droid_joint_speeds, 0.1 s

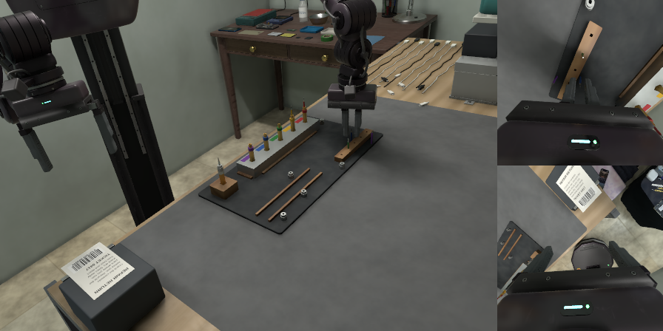R joints 10 -4 -24 113 2 -113 32, 460 -53 221, 16 7 -99, -16 -98 -10, 110. L joints 30 80 -62 76 -57 -2 -136, 353 561 40, 0 0 -100, -63 -77 0, 17. Torso joints 837. Base. Camera 1133 91 539, -82 20 -54, 31 94 -13

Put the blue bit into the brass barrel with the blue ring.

[0.00, 0.00, 0.00, 0.00, 0.00, 0.00, 0.00, 0.00, 0.00, 0.00, 0.00, 0.00, 0.00, 0.00, 0.00, 0.97, 0.000, 0.000, 0.000, 0.00]
